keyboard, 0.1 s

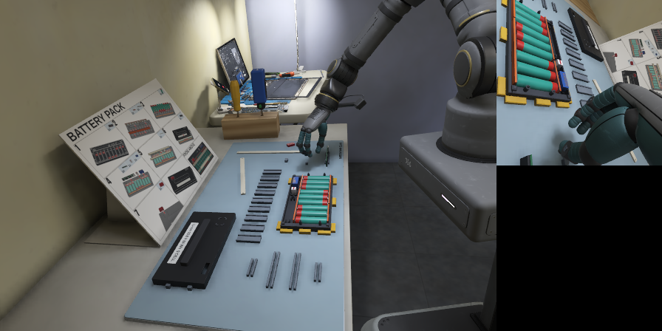R 125 421 886, -5 100 -2, -85 -5 -53, 18, tips 13 25 104, 17 55 105, 3 57 105. Base. Camera 481, -5 45 89, 99 12 0

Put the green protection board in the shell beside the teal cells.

> d6 w9 e5 x12 thumb 1 9 -3 index 0 -7 -2 middle 0 -3 -1
